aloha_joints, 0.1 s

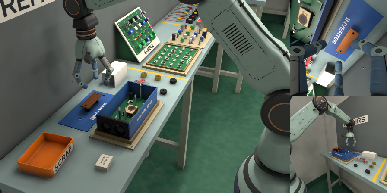R joints 3 27 75 0 72 -4, 532 -34 113, -10 0 -100, 100 0 -10, 60, tips 0 -38 147, 33 19 146, -33 19 147. Torso joints 148. Base. Camera 48 700 613, 33 -77 -54, -92 -39 0
[0.061, 0.469, 1.305, 0.005, 1.265, -0.062, 0.42, 0.000, -0.038, 0.147, 0.033, 0.019, 0.146, -0.033, 0.019, 0.147, 0.148, 0.000, 0.000, 0.000]

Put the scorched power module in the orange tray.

[0.065, 0.371, 1.463, 0.003, 1.272, -0.066, 0.42, 0.000, -0.038, 0.147, 0.033, 0.019, 0.146, -0.033, 0.019, 0.147, 0.148, 0.000, 0.000, 0.000]
